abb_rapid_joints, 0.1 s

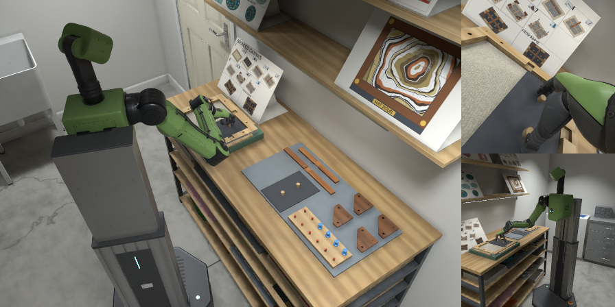R joints -1 35 106 -91 71, 431 -429 63, 0 -1 -100, 41 -91 1, 96, tips 15 -11 123, 25 103 125, 6 106 125, -10 42 58. Torso joints 819. Base. Camera -1027 -304 1294, 71 -8 -70, -16 -98 -6
MoveAbsJ [-1.3,35.2,105.8,-90.8,71.0], vmax, fine, tool0;
g_MoveTo 96.0;
Set_thumb [15.0,-10.9,123.4];
Set_index [24.6,103.1,125.1];
Set_middle [5.5,106.4,125.1];
Set_ring [-9.9,41.8,58.1];
Set_torso [818.6];
Set_base [0.0,0.0,0.0];

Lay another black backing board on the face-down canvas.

MoveAbsJ [-1.3,35.3,105.8,-90.8,71.0], vmax, fine, tool0;
Set_thumb [15.0,-12.7,122.9];
Set_index [24.0,105.5,124.7];
Set_middle [6.5,106.7,125.1];
Set_ring [-9.9,39.9,64.7];
